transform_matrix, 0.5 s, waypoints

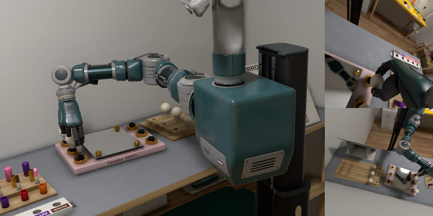R 351 -553 119, -1 -25 -97, 4 97 -25, 37, tips 15 19 125, 24 70 125, 7 72 125, -10 42 56, -22 42 51. Base. Camera 510 845 677, -31 -90 -32, -94 34 -7
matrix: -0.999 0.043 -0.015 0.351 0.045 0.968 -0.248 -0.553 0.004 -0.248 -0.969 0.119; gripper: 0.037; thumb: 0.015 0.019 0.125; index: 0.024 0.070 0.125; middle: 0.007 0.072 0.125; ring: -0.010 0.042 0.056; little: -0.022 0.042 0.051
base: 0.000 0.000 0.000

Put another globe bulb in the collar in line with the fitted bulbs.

matrix: -0.999 0.043 -0.015 0.352 0.046 0.968 -0.248 -0.551 0.004 -0.248 -0.969 0.100; gripper: 0.022; thumb: 0.016 0.035 0.122; index: 0.023 0.062 0.124; middle: 0.006 0.064 0.123; ring: -0.011 0.043 0.056; little: -0.021 0.042 0.051
